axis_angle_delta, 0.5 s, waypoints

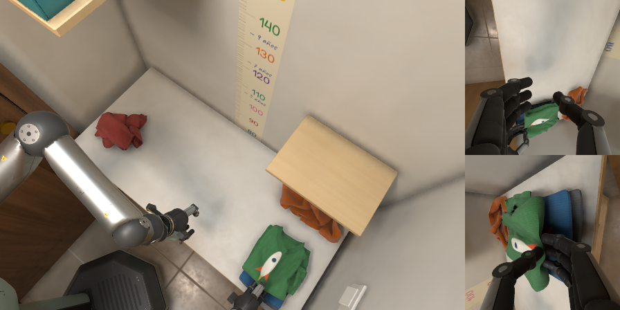R 734 -155 77, 67 26 -70, -59 -38 -71, 1, tips 0 -7 142, 23 7 145, 0 11 146, -23 5 144. L 596 120 213, 38 9 -92, 80 46 37, 34, tips 0 27 145, 23 -25 146, 0 -25 146, -23 -26 146. Base. Camera 661 -57 1176, 14 32 -94, 93 -38 1

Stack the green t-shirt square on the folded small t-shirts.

right position: -1.4 -1.2 0.1; gripper: 0.0; thumb: 0.0 -0.1 0.1; index: 0.0 0.1 0.1; middle: 0.0 -0.3 -0.1; ring: 0.0 0.1 0.1
left position: 0.0 0.0 0.0; gripper: 3.5; thumb: 0.0 0.0 0.0; index: 0.0 0.0 0.0; middle: 0.0 0.0 0.0
base: 0.0 0.0 0.0
